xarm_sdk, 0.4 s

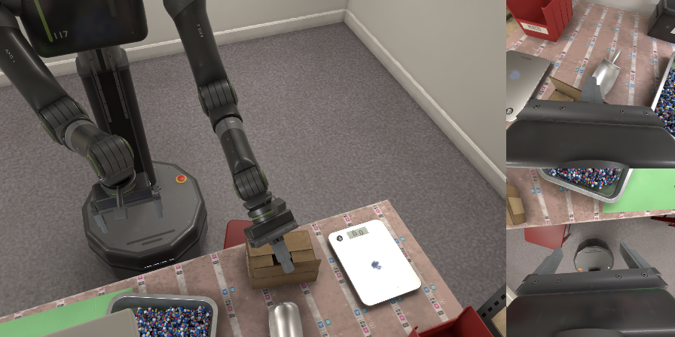R 588 -9 225, 0 0 -100, 0 -100 0, 110. L 769 298 134, 81 16 -57, 19 -98 0, 0. Camera 1187 46 1044, -60 23 -76, 34 94 2
right.set_servo_cartesian([588.2, -8.7, 224.6, 179.9, 0.1, 0.0])
right.set_gripper_position(850)
left.set_servo_cartesian([769.4, 297.7, 134.4, 179.5, -55.2, 11.5])
left.set_gripper_position(0)

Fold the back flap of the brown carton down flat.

right.set_servo_cartesian([588.6, -9.2, 224.3, 179.9, 0.1, 0.0])
left.set_servo_cartesian([779.4, 296.6, 117.3, 180.0, -55.4, 11.2])
left.set_gripper_position(1)
